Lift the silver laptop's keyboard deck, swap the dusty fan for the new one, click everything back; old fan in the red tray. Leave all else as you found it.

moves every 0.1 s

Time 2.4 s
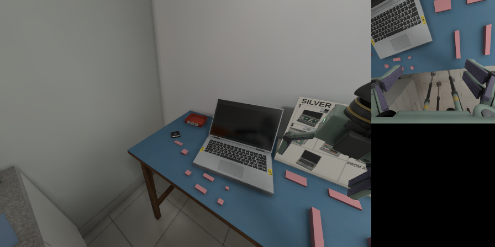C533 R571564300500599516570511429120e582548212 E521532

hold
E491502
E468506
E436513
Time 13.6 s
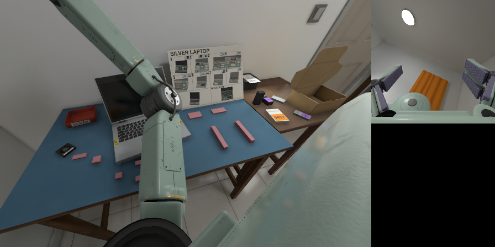C544 R454445322550425456414454479120e481559329 E462544

R510486533470482511500e450526498
R505492540469480508500e449526494
R497500545470480504500e449526490
R489506548471479501500e447528485
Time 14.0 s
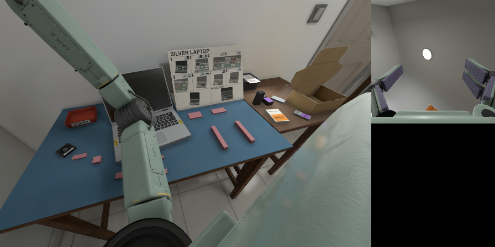C544 R455443339563423507425437481120e460569327 E462544

R482513549474478498500e446529480
R474518548477476496500e448527476
R469521543481474495500e449525472
R467522535486473496500
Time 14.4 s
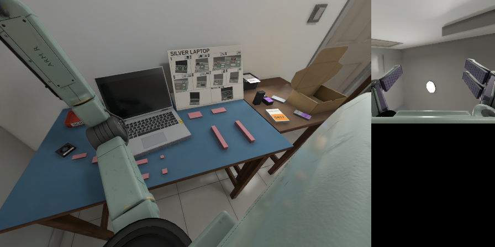C544 R444450359548429551429434475120e438580317 E462544

R468521526492471499500e453518463
R474517517498469503500e450515455
R479514508503468507500e454509453
R490510501508470511500e463504456
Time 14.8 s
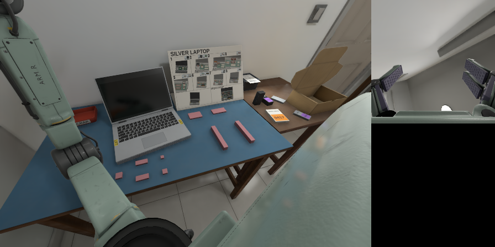C544 R434457365525430567450431447120e420586301 E462544

R497506497511472514500e466497454
R503503492514477516500e468488451
R511504491515483518500e472483451
R516510493514490519500
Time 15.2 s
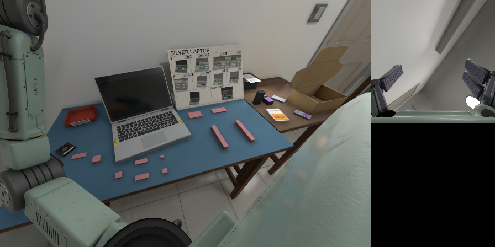C544 R436458362523423559487437423120e407583281 E462544

R522516495511497521500e482476455
R523526498507501522500e485473455
R524538500502504525500e488474455
R520550503497506525500e492476460
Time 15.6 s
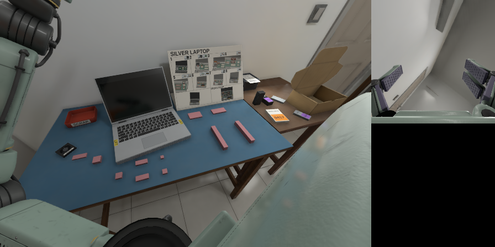C544 R446472361548430552505443418120e401574264 E462544

R515562505491507526500e495474461
R508572504487508526500e497476460
R500578501483507525500e500476464
R492583498479507523500e502477466
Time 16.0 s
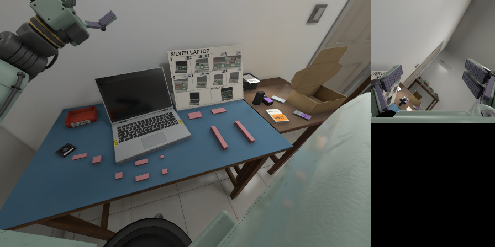C544 R448503362573463557520432430120e399566247 E462544

R484585492475506521500e504477467
R477586486473505519500e505479469
R473582479472504516500e506481472
R470579474471503514500e506484476
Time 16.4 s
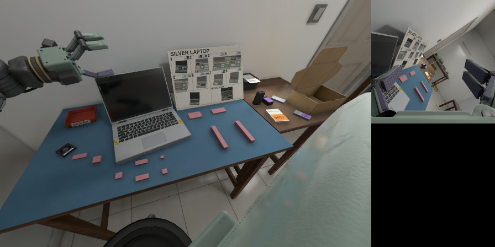C544 R438540355581505558535416459120e401559234 E462544

R469572468472501512500
R469564465473500511500
R470557463474500509500
R471550462476500507500e506491485
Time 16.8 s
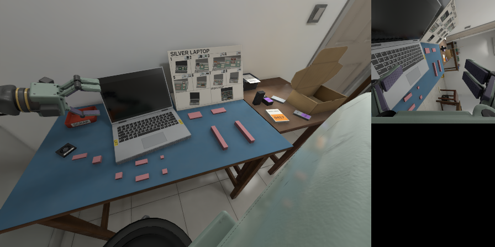C544 R424567340578537550546412493120e404553224 E462544

R475541463479499505500
R478534465481499504500
R482527469483499504500
R487520476487499503500
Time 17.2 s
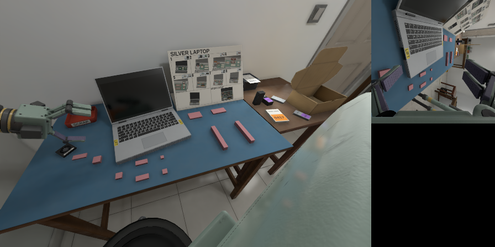C544 R415581325575553540551416518120e407550219 E462544

R490515481490499502500
R493509487493500501500e501500497
R497504494497500501500
hold
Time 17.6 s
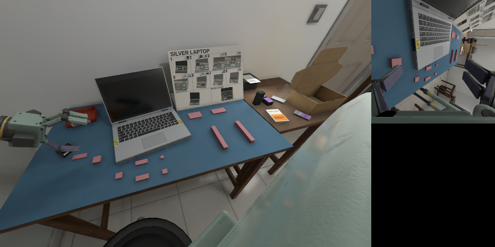C544 R413584320574557536551418525120e408549217 E462544

R500500500
hold
hold
R499505504501500499460
R498510507501500497460
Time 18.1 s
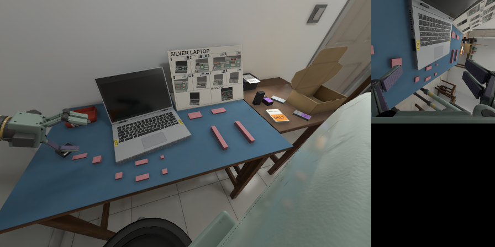C544 R413585321574557536551418525119e407550217 E462544

R497514508501500496460
R498514508502500496460
R498513507502500497460
R498513507501500498460
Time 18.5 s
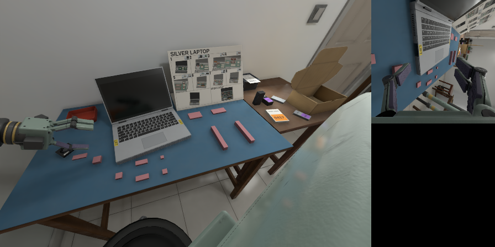C544 R412591324577552537547414523088e404556220 E462544

R499514506501500498460
R500514506501499498460
R501514506501499498460
R502514505501500498460
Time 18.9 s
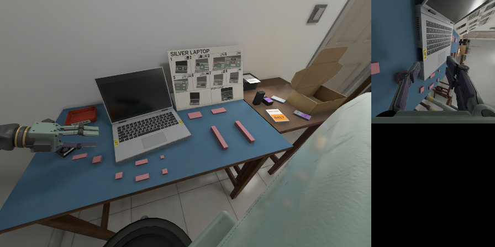C544 R412597327578549538544413522051e403561222 E462544

R502515504
R502515504501500499500
R503514503e499505501
R504512502
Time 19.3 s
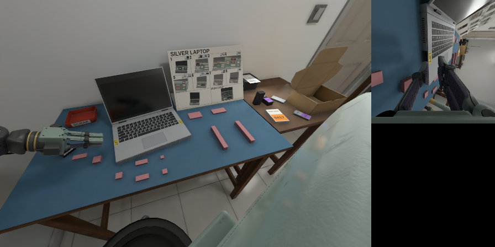C544 R413603328579547539542412521020e402565223 E462544

R503507501
hold
hold
hold
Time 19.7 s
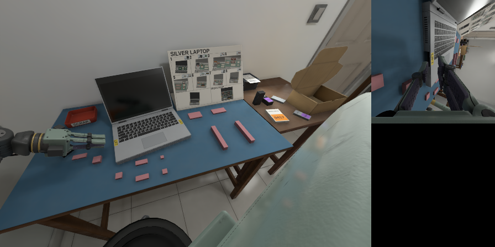C544 R413605329579547539542412520020e402565223 E462544

R507506504500500500497
R514512507
R517513508
R515510507
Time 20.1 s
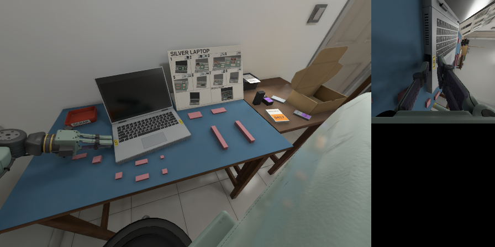C544 R419609331579547539542412520017e401567224 E462544

R512507506
R510504505
R510503505
R510503504
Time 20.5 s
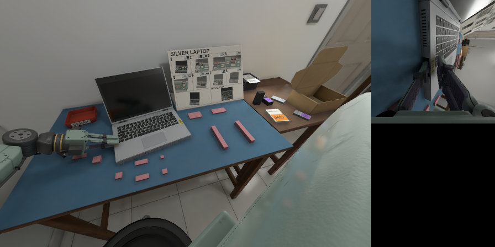C544 R423611334579547539542412520017e401568224 E462544

R507502503
hold
R503501501
R503501501500500499482
hold
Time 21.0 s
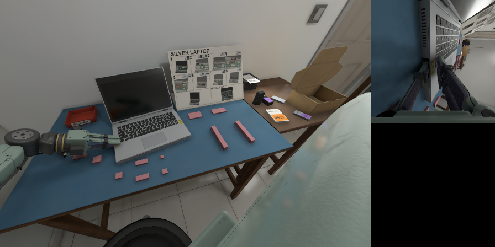C544 R424611334579547539542412521016e401568224 E462544

hold
hold
hold
hold
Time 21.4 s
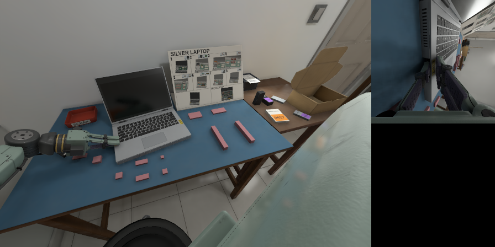C544 R423611334579547539542412521012e401568224 E462544

hold
hold
R504500501501500498500
R502501501502500494500
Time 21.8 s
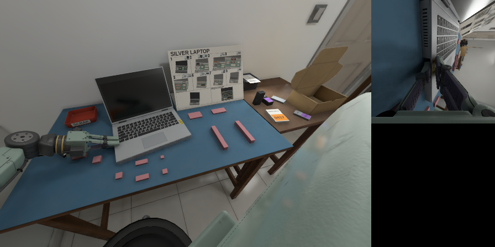C544 R423612333581543540539410519009e401569224 E462544

R502500501504500492500
R502497501504500491500
R502494501505500490500
R502491502505500490500
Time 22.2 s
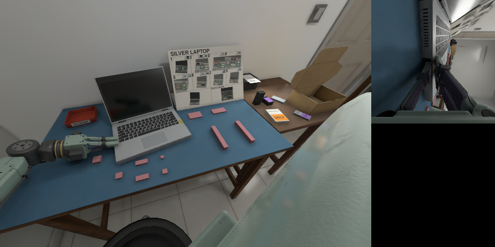C544 R423611333586529542526404513006e400579223 E462544

R502491502505500489500e500514500
R503494502505500489500e500518502
R502497502504500492500e500515502
hold
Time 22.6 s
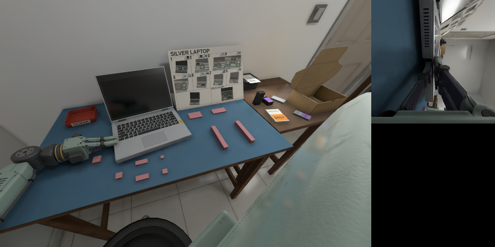C544 R423609333589515544514401507004e400585223 E462544

R502499501500500500500
R502500501
hold
R502501501499500501500
hold
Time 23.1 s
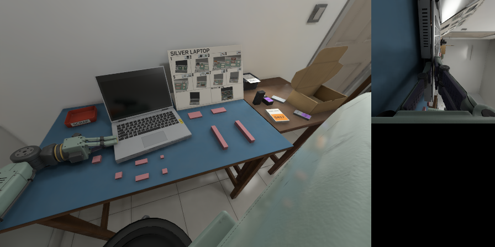C544 R423609333589516544514401507004e400585223 E462544

R502501501499500501500
R502502501499500502500
R502502501498500503500
hold
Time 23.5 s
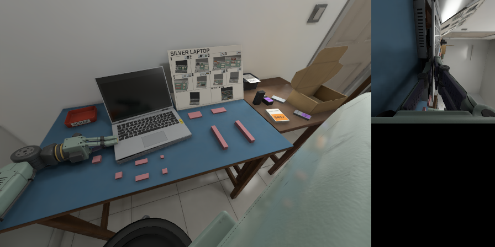C544 R423609334588516544515401507004e400585223 E462544

R502501501498500503500
hold
hold
R502501501499500503510
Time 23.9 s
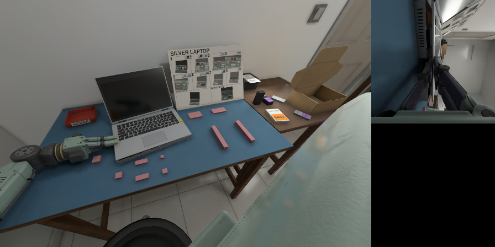C544 R423609334588517544515401508004e400584223 E462544

R502501501499500503507
hold
hold
R501496500499500501500
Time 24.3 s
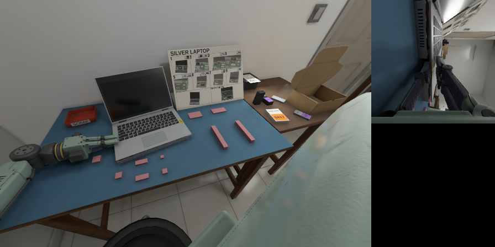C544 R423610334588519544517402509012e400583223 E462544

R501488500498500503500
R502487501
R505493502
R505499502
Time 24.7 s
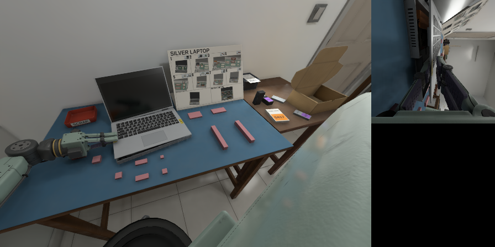C544 R424606334587522543520403510013e400580223 E462544

hold
R501500501
R500500500500500500487
R500500500
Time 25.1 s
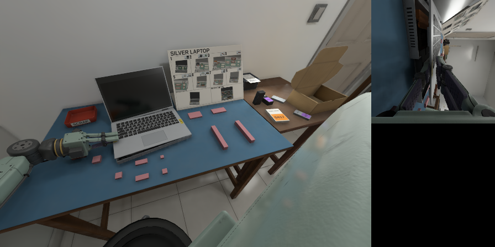C544 R425606334587522543520403510012e400580223 E462544

hold
hold
hold
hold
